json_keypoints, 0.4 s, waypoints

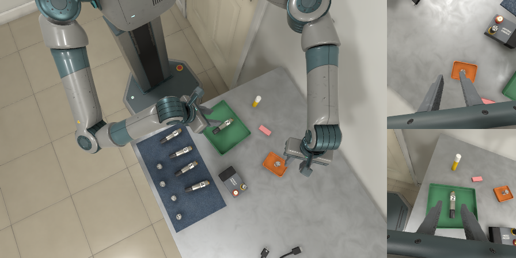R 528 -7 1006, 17 56 -81, 99 -8 15, 46. L 837 123 1015, 18 -3 -98, -78 -62 -12, 39. Camera 722 -232 1906, -22 15 -97, 57 82 0
{"right": {"points": [507.1, -73.8, 1103.9, 495.1, -4.5, 1001.2, 559.9, -9.6, 1011.3]}, "left": {"points": [815.5, 126.8, 1132.9, 813.6, 104.4, 1011.3, 859.6, 141.0, 1018.3]}}

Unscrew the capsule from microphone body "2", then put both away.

{"done": true}
